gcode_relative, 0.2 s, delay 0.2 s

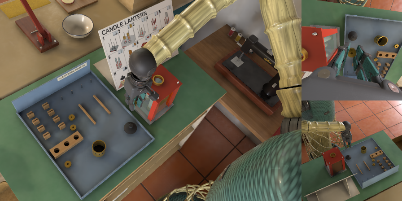R 592 -54 214, 0 1 -100, 36 93 1, 21. Base. Camera 356 394 1056, 19 -50 -85, -79 -59 17

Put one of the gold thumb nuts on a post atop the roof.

G91 G1 X-13.5 Y-20.4 Z12.5 A0.1 B-0.1 C13.8 S11.2
